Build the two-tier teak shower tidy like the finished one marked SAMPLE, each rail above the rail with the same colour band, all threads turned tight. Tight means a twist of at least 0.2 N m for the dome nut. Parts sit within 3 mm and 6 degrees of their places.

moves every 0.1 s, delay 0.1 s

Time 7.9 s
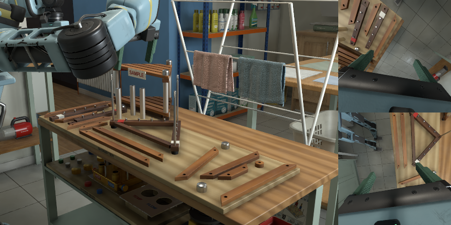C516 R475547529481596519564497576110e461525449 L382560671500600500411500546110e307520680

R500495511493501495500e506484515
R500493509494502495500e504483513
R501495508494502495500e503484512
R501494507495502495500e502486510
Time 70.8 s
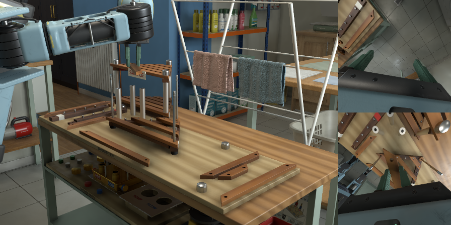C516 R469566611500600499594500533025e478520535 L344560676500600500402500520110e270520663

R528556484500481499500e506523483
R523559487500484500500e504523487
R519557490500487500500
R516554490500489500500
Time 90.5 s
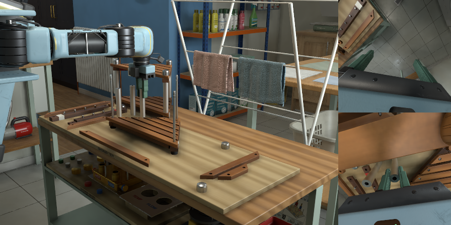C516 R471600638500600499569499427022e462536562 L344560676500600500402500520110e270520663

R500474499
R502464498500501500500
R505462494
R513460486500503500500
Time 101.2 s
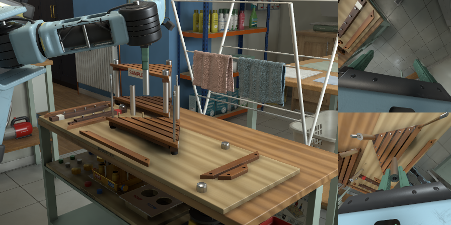C516 R481559580500600499499499400021e483517506 L344560676500600500402500520110e270520663

R529471449500513501500
R529471450499512500500
R527475453499511500500
R522479461499510500500
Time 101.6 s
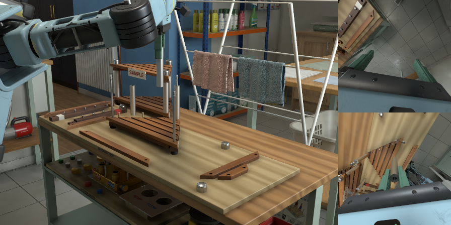C516 R494546558500600499481499402021e481516487 L344560676500600500402500520110e270520663

R516487471499508500500
R510499483
R505509493500502500500
R502509498
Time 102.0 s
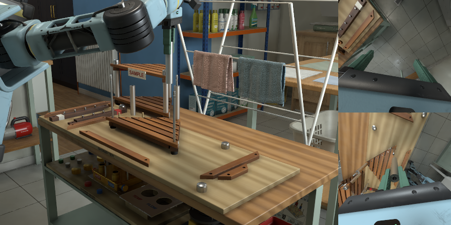C516 R500543547500600499471499404021e479517479 L344560676500600500402500520110e270520663

R500504500500500500500
hold
hold
hold
R507503499
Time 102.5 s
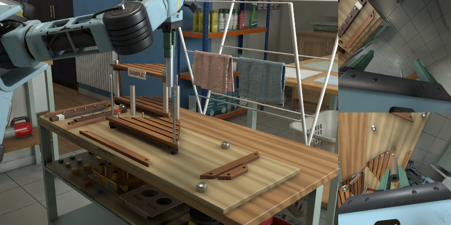C516 R500545547500600499471499404021e478518478 L344560676500600500402500520110e270520663

R512506498
R508508499
R503508500500500499500
R500507500
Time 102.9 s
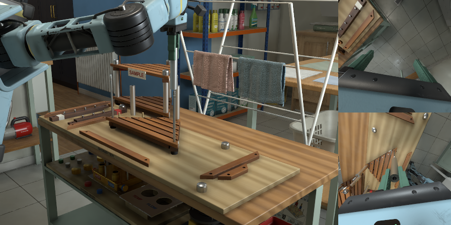C516 R503547547499600499471499404021e479519478 L345560676500600500402500520110e270520663

R500506500
R500505500
R500505500
R500503500
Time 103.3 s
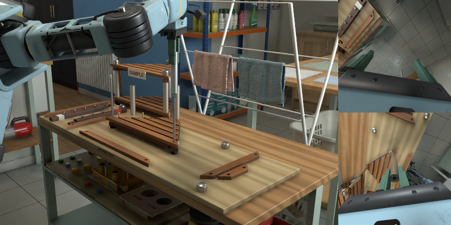C516 R504550547500600499471499404021e478520478 L344560676500600500402500520110e270520663

R500501500
hold
hold
R500513500
R500527500
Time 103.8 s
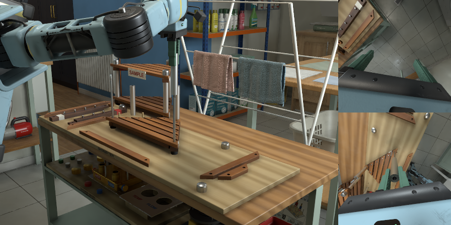C516 R504551547500600499471499404021e478520477 L344560676500600500402500520110e270520663

R500538500e498508492
R500543501e498508493
R500546501e499510495
R500547501e499511496
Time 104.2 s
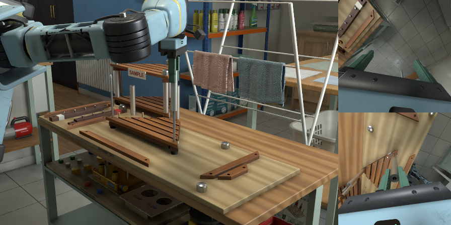C516 R504566547500600499471499404021e478524475 L344560676500600500402500520110e270520663

R500543501
R500538501
R500529501
R500517502
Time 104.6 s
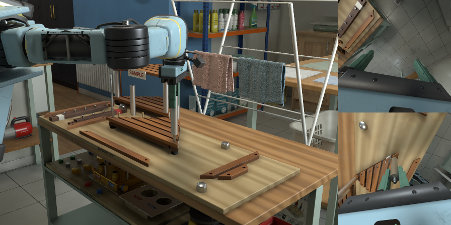C516 R504585547500600499471499404021e478528474 L344560676500600500402500520110e270520663

R500508502
hold
hold
hold
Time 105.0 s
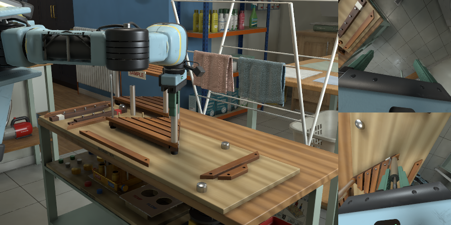C516 R504590547500600499471499404021e478529474 L344560676500600500402500520110e270520663

R500502501500499500511
hold
R500501501
hold
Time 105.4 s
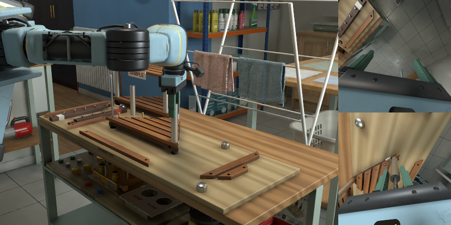C516 R504590548500600499472499404032e478529474 L344560676500600500402500520110e270520663

hold
hold
hold
R500490500
R500478499
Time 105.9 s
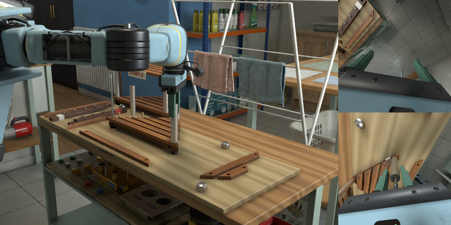C516 R503590547500600499472499404032e478529474 L344560676500600500402500520110e270520663

R500466499
R500458499
R500455500
R500460500
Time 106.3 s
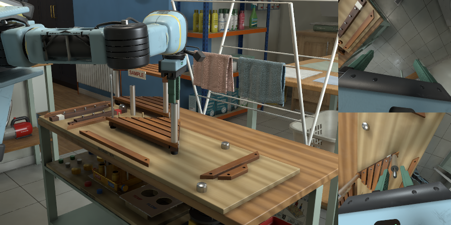C516 R504576547500600499472499404032e478527474 L344560676500600500402500520110e270520663

R500469499e501489504
R500479499
R500490500
R500497500
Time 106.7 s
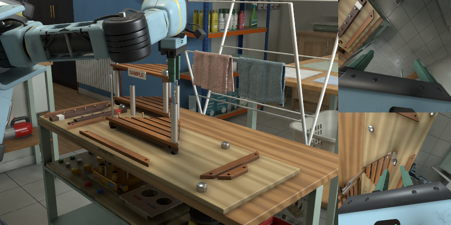C516 R504562547500600499472499404032e478523475 L344560676500600500402500520110e270520663

hold
hold
B500498496
B502491484
B503483470
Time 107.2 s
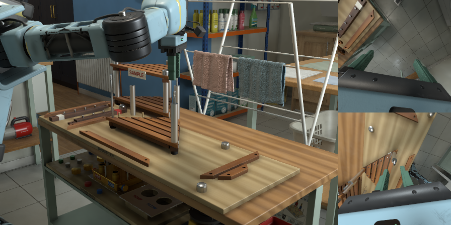C516 R504561546500600499471499404032e478522475 L345560676500600500402500520110e271520663

B504476457
B504472451
B504472451
B504476458
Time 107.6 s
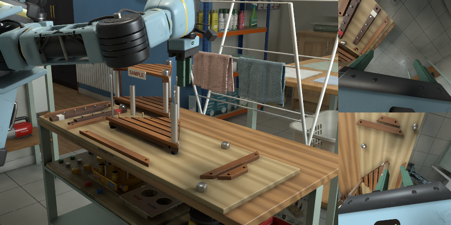C516 R512561522500600499460499408032e477522454 L370560669500600500405500532110e294520666

B503482468
B501491484
B501495490
B504491482
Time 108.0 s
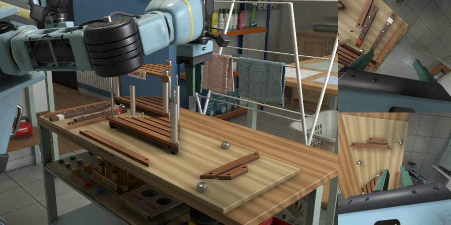C516 R517562501500600499451499413032e475522437 L390560661500600500409500541110e314520666

B508483465
B510475452
B510471447
B510473451
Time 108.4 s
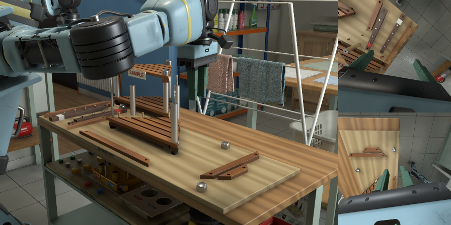C516 R519561483500600499443499418032e472522423 L407561655500600500413500549110e333520666

B508479461
B505488476
hold
hold
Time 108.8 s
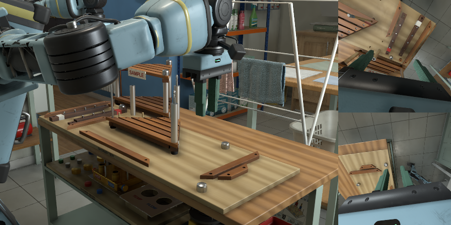C516 R521561458500600499434499425032e467522404 L431560642500600500419500559110e358520663

hold
hold
hold
hold
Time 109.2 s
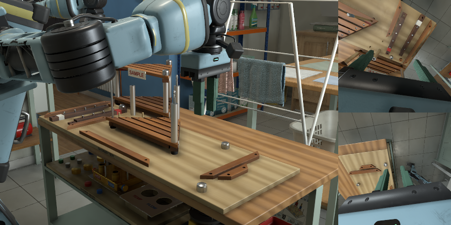C516 R520561459500600499434499425032e467522405 L430560643500600500419500559110e357520663

hold
hold
L509506502500502500460
L520512504500504500460
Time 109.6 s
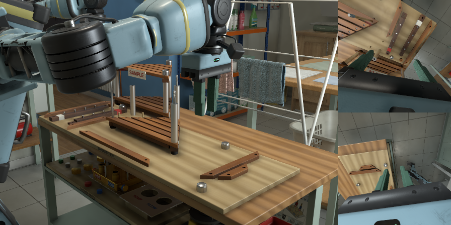C516 R520561459500600499434499425032e467522404 L430560643500600500419500559110e358520663

L531519507500505500460
L539524509500507500460
L544528510500508500460
L545528510500508500467e540503493
